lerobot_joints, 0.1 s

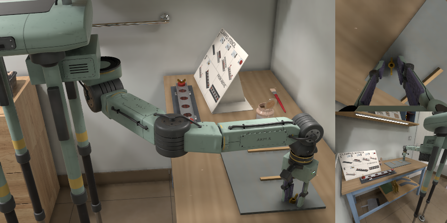R joints 65 91 -92 66 92 -89 -32, 772 -340 28, 0 0 -100, -55 84 0, 32. Torso joints 618. Base. Camera 307 -1112 809, 10 87 -49, 99 -14 -4
{"j1.pos": 64.7, "j2.pos": 91.1, "j3.pos": -92.2, "j4.pos": 65.7, "j5.pos": 92.0, "j6.pos": -88.6, "j7.pos": -32.4, "grip.pos": 26, "t1.pos": 618.4, "forward.pos": 0.0, "left.pos": 0.0, "turn_left.pos": 0.0}

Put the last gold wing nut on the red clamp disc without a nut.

{"j1.pos": 64.8, "j2.pos": 92.1, "j3.pos": -92.8, "j4.pos": 65.8, "j5.pos": 93.1, "j6.pos": -88.4, "j7.pos": -32.4, "grip.pos": 26, "t1.pos": 613.3, "forward.pos": 0.0, "left.pos": 0.0, "turn_left.pos": 0.0}
